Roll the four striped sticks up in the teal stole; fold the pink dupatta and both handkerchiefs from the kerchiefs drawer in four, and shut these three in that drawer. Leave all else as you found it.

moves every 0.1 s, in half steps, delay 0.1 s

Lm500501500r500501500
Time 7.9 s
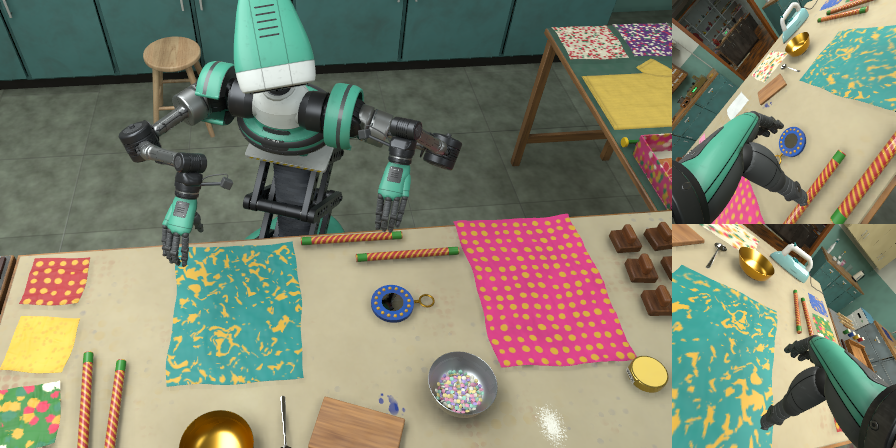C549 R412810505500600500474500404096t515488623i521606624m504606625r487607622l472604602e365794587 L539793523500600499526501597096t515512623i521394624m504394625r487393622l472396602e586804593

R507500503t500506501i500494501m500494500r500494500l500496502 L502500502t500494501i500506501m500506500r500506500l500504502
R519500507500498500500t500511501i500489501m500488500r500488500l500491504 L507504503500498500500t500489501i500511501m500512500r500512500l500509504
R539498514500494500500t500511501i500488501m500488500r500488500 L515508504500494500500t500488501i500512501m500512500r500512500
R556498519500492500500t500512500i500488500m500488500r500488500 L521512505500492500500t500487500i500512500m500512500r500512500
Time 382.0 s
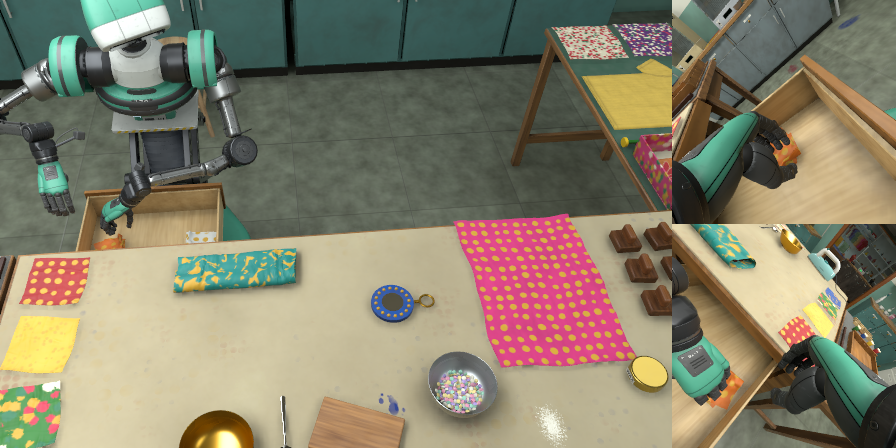C549 R313828556500600500537500407032t515523624i521570626m504571625r487572622l472573609e235804623 L336872575500600500599500511030t515476624i521431626m504431625r488430622l473428609e430831620

L489508498492500499500
L488512498488500500500
L488516500488500500500
L490520500488500498500
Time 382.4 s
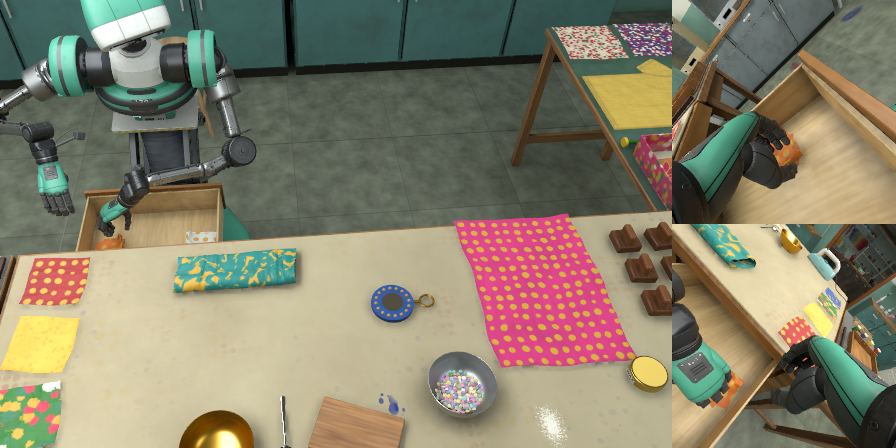C549 R313828556500600500537500407032t515523624i521570626m504571625r487572622l472573609e235804623 L333874574501600493599500511030t515476624i521431626m504431625r488430622l473428609e429832620

L492522499489500498500
L494522501492500499500
L498522502492500499500
L500520502494500499500
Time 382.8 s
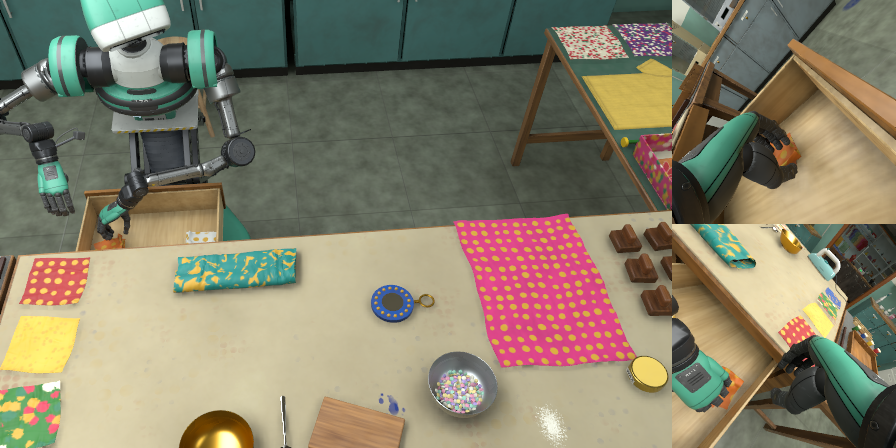C549 R313828556500600500537500407032t515523624i521570626m504571625r487572622l472573609e235804623 L332879574502599486599500511030t515476624i521431626m504431625r488430622l473428609e428833622

L500516500496500501500
L500510500
L500506500
hold
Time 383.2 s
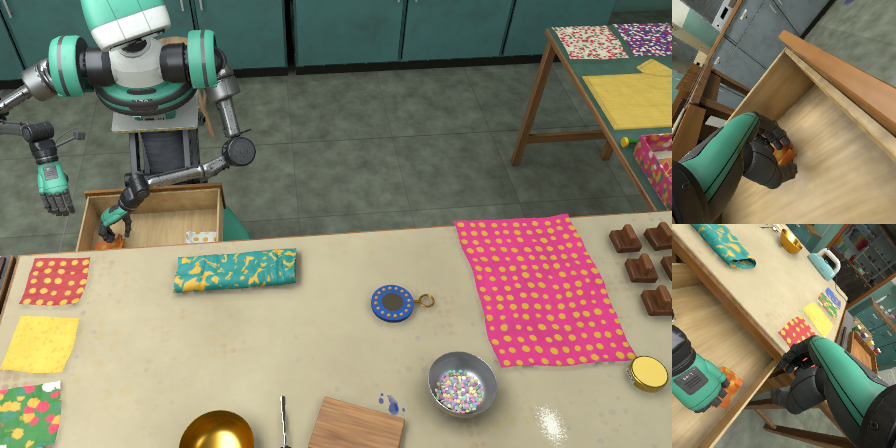C549 R313828556500600500537500407032t515523624i521570626m504571625r487572622l472573609e235804623 L332882574502599483599500511030t515476624i521431626m504431625r488430622l473428609e428835623

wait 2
Lt500494500i500506500m500505500r500505500l500505500
hold
Lt500494500i500506500m500505500r500505500l500505500
Lt500495500i500506500m500505500r500505500l500505500
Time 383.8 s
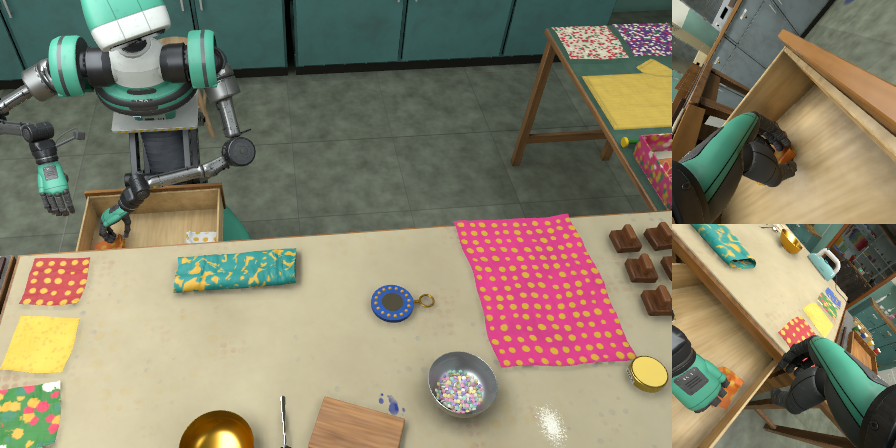C549 R313828556500600500537500407032t515523624i521570626m504571625r487572622l472573609e235804623 L332882574502599483599500511022t515471625i521435626m504434625r488434622l472432609e428835623

Lt500496500i500506500m500505500r500505500l500506500
Lt500496500i500506500m500505500r500505500l500506500
Lt500495500i500506500m500505500r500506500l500506500
Lt500495500i500507500m500505500r500506500l500506500
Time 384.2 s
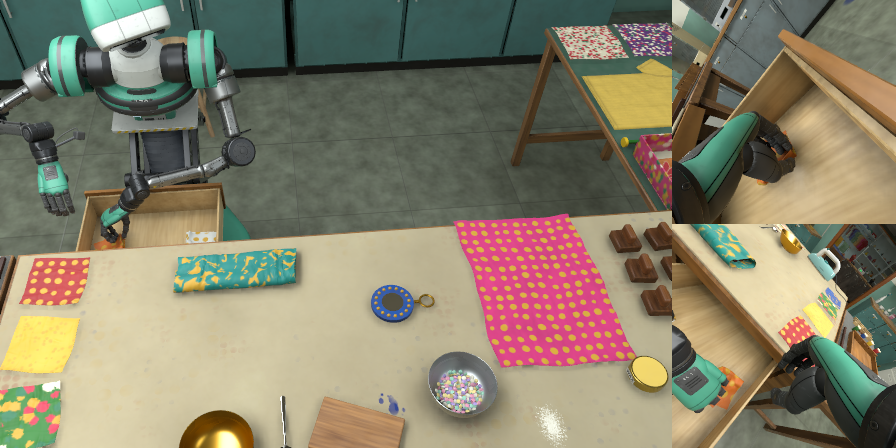C549 R313828556500600500537500407032t515523624i521570626m504571625r487572622l472573609e235804623 L332882574502599483599500511010t515466625i521442626m504440625r488440622l472439610e428835623

Lt500495500i500507499m500505500r500506500l500506500
Lt499495500i500508498m500505500r500506500l500506500
Lt499495500m500506500r500506500l500506500
Lt500493499m500506499r500506500
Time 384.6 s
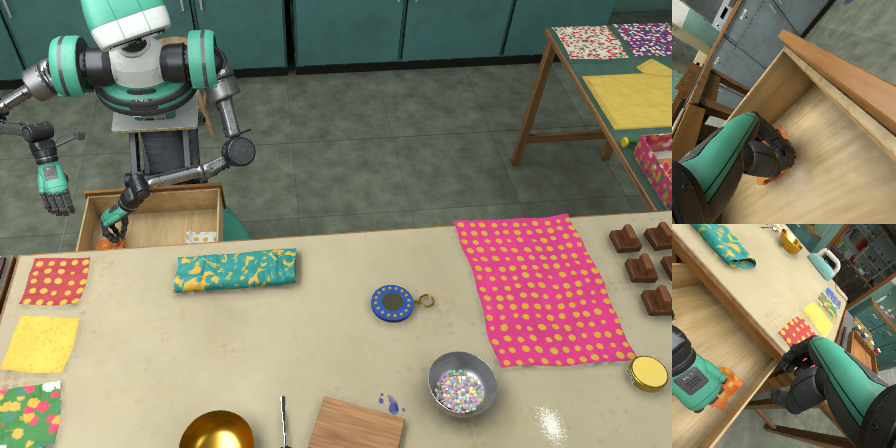C549 R313828556500600500537500407032t515523624i521570626m504571625r487572622l472573609e235804623 L332882574502599483599500511000t515462625i521449626m504447626r487447622l472447610e428835623

Lm500505499
Lt501491497i499505498m500502499
Lt501487495i499508497m500502498
Lt501485495i499509497m500503498
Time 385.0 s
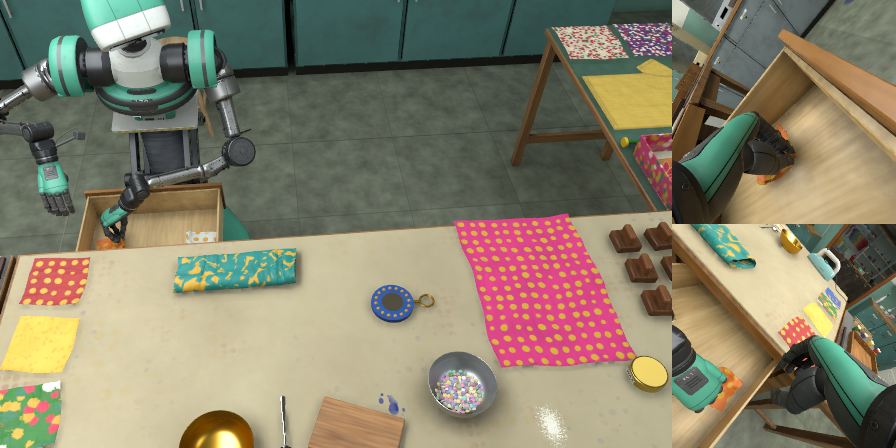C549 R313828556500600500537500407032t515523624i521570626m504571625r487572622l472573609e235804623 L332882574502599483599500511000t515461625i522449626m504450626r487453622l472451610e428835623

hold
hold
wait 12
L500494500
L500486500502498500500
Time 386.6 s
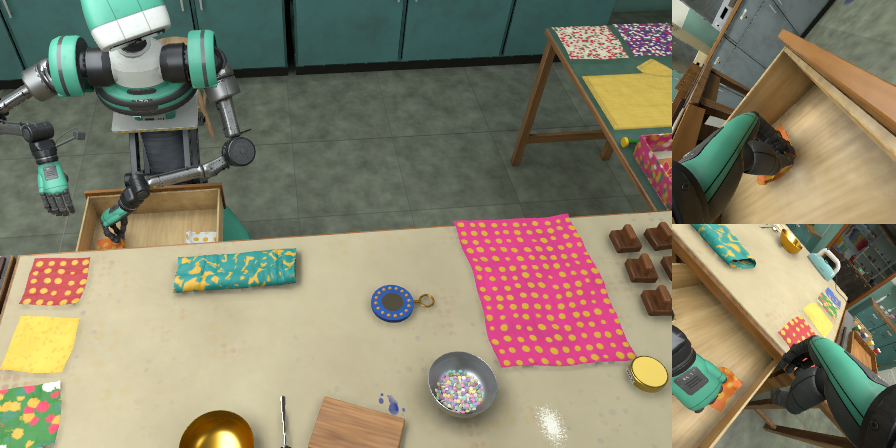C549 R313828556500600500537500407032t515523624i521570626m504571625r487572622l472573609e235804623 L332882574502599483599500511000t515460625i522450626m503450626r487453622l472451610e428835623

L502478498
L501472496504498501500
L503468493506496501500
L503468491508494501500
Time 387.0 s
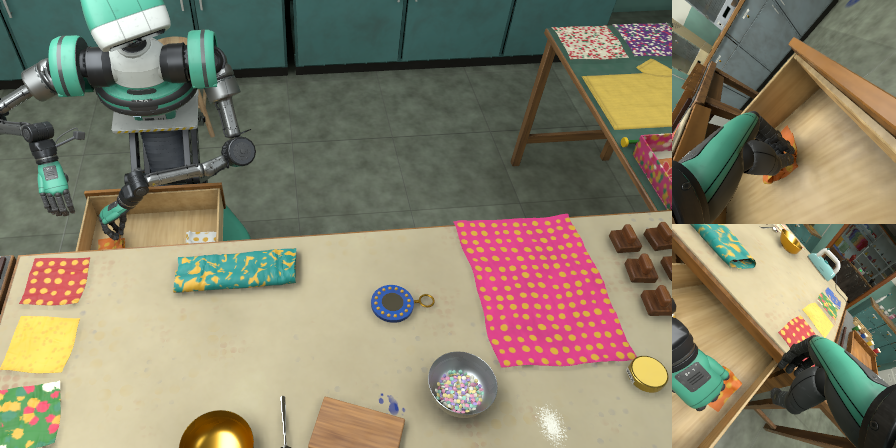C549 R313828556500600500537500407032t515523624i521570626m504571625r487572622l472573609e235804623 L332877573502599486599500512000t515460625i522450626m503450626r487453622l472451610e428834622

L504468489508492501500
L504468487506490501500
L504472485506490501500
L503476483506490501500
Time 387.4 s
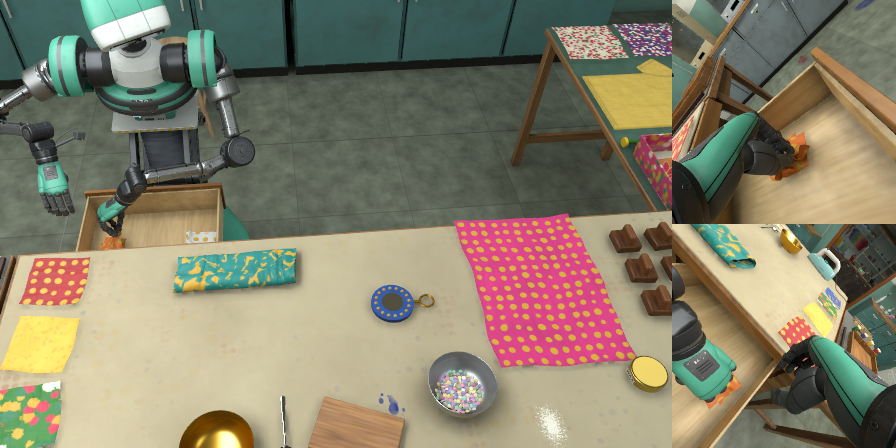C549 R313828556500600500537500407032t515523624i521570626m504571625r487572622l472573609e235804623 L333870571501600491598500519000t515460625i522450626m503450626r487453622l472451610e428832620

L504480485506490501500
L502486489504492501500
hold
hold
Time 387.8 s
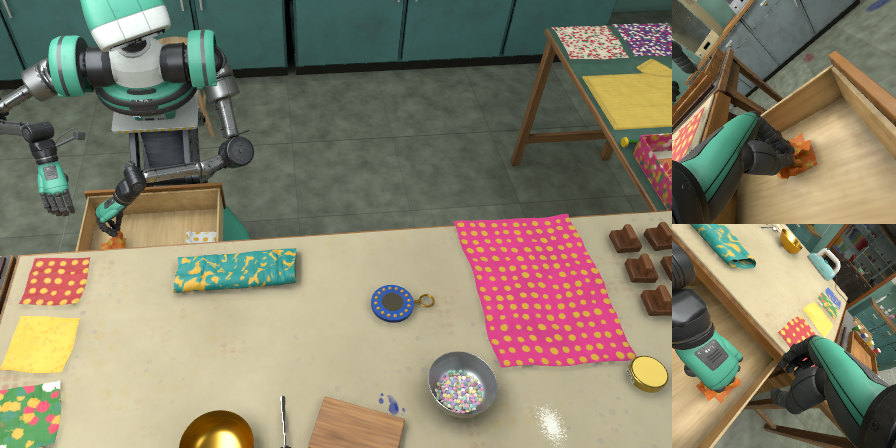C549 R313828556500600500537500407032t515523624i521570626m504571625r487572622l472573609e235804623 L333867568501600495597500525000t515460625i522450626m503450626r487453622l472451610e427831618

hold
R492500499500496500500 L502494498500498500500
R481500497500490500500 L503486495502496500500
R468500493500482500500 L505476493502494500500
R460500492500476500500 L507470491504492501500
